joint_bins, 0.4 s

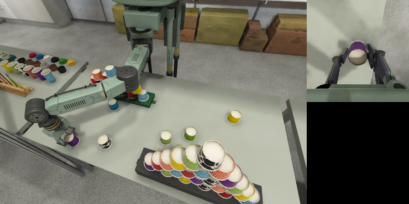R joints -17 96 87 61 -94 -95 45, 859 -156 861, 1 0 -100, 100 0 1, 54. Torso joints 607. Base. Camera 994 373 1517, -57 -26 -78, -33 94 -7

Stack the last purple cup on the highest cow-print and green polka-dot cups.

128 129 127 127 128 127 128 106 128 128 128 128
